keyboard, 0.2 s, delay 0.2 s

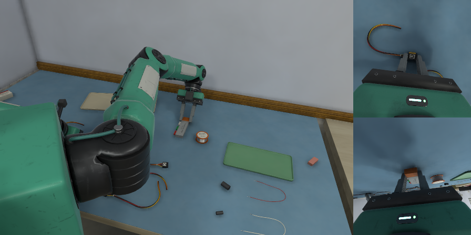R 67 639 918, -18 76 -62, 96 -1 -28, 31. L -347 640 766, 20 77 61, 95 0 -32, 25. Camera 657, 2 57 82, 100 -4 0

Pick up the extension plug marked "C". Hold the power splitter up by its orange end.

R> a16 r34 w3 i2 q3 l1 x10 L> r35 x25
